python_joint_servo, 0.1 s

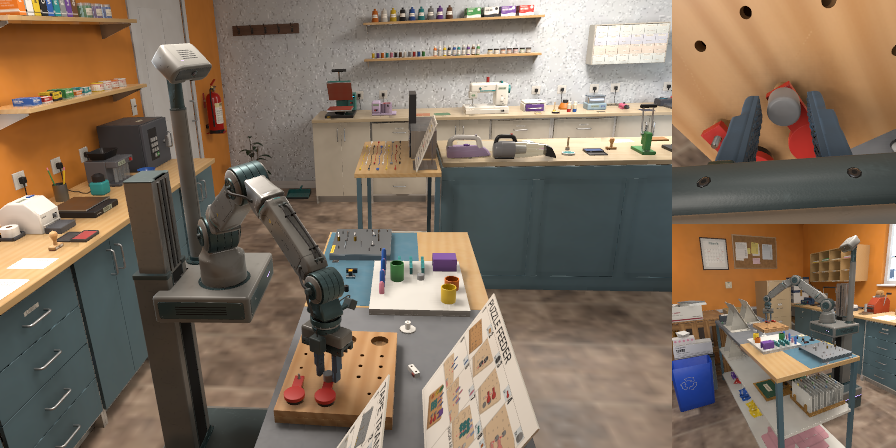R joints 56 48 8 77 -7 55 -106, 447 -478 74, -1 0 -100, 87 -50 0, 35. Torso joints 532. Base. Camera 593 -1512 814, -10 94 -34, 99 9 -4
arm.servo_j([0.970, 0.842, 0.135, 1.348, -0.130, 0.962, -1.853])
arm.gripper.move(0.035)
torso.move(0.532)
base.move(0.000, 0.000, 0.000)

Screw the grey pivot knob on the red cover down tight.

arm.servo_j([0.953, 0.842, 0.108, 1.347, -0.105, 0.961, -1.760])
arm.gripper.move(0.020)
